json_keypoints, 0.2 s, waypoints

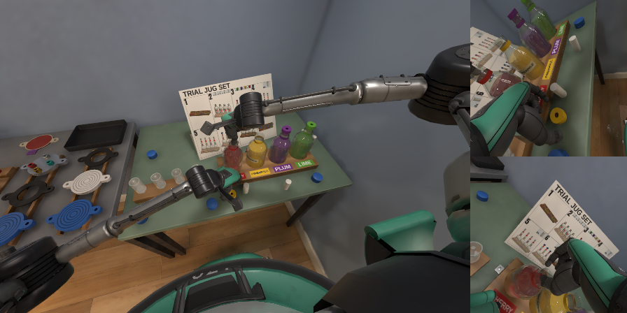R 491 -109 178, 7 -6 -100, 98 17 6, 9, tips 15 30 124, 16 64 125, 7 43 74, -10 40 66, -22 39 59. L 365 -78 39, 1 0 -100, -63 78 0, 43, tips 15 -7 125, 15 -86 125, 7 -44 74, -10 -40 66, -21 -39 59. Base. Head -14 48. Camera 103 -19 571, 61 -17 -78, -24 -97 2
{"right": {"points": [482.4, -101.8, 297.4, 476.5, -111.7, 177.1, 504.7, -106.9, 178.7], "thumb": [14.9, 29.7, 123.9], "index": [15.5, 63.6, 125.2], "middle": [6.7, 43.2, 73.6], "ring": [-10.0, 40.5, 65.8], "little": [-21.6, 39.5, 59.4]}, "left": {"points": [364.2, -78.7, 158.9, 345.4, -53.8, 38.8, 385.2, -103.0, 39.1], "thumb": [15.2, -6.9, 124.5], "index": [14.8, -86.4, 125.5], "middle": [6.5, -43.8, 74.0], "ring": [-10.1, -40.1, 65.9], "little": [-21.2, -39.2, 59.4]}, "base": [0.0, 0.0, 0.000], "head": [-0.248, 0.831]}

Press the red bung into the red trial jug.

{"right": {"points": [481.4, -101.9, 296.2, 473.8, -112.1, 175.8, 505.6, -106.7, 177.7], "thumb": [15.3, 25.8, 124.5], "index": [15.4, 63.6, 125.2], "middle": [6.6, 43.2, 73.0], "ring": [-9.9, 40.5, 65.1], "little": [-21.4, 39.5, 59.5]}, "left": {"points": [363.9, -78.8, 159.2, 345.0, -53.8, 39.0, 385.0, -103.2, 39.3], "thumb": [15.9, -7.2, 124.5], "index": [15.1, -87.0, 125.1], "middle": [6.5, -43.8, 74.1], "ring": [-10.2, -40.1, 65.9], "little": [-21.4, -39.3, 58.5]}, "base": [0.0, 0.1, 0.000], "head": [-0.246, 0.831]}
